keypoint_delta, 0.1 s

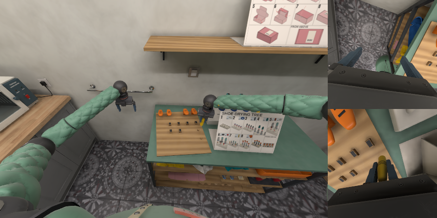R 310 701 579, 0 100 0, 97 0 -23, 24. L -285 627 631, 0 100 0, 100 0 0, 110. Base. Camera 1633, 0 70 71, 100 0 0

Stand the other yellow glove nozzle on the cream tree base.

R533478532510500498491500502 L500500500
